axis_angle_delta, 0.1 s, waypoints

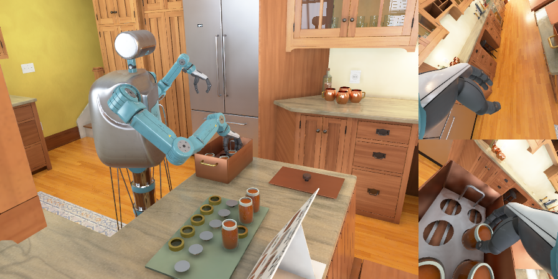R 480 -1 102, 0 -1 -100, 81 59 0, 39, tips 15 18 124, 24 72 125, 7 72 126. L 326 474 323, 0 0 -100, -99 -15 0, 44, tips 15 -18 124, 24 -76 125, 6 -76 126. Base. Camera 408 -1462 735, -3 93 -36, 100 1 -5

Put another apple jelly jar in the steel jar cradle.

right rotation: 0.91 0.35 0.24 0.7; gripper: 2.7; thumb: 0.0 -0.1 0.0; index: 0.0 0.1 0.0; middle: 0.0 0.1 0.0
left position: 0.0 0.0 0.0; rotation: 0.01 0.07 -1.00 0.1; gripper: 4.4; thumb: 0.0 0.0 0.0; index: 0.0 0.0 0.0
base: 0.0 0.0 0.0
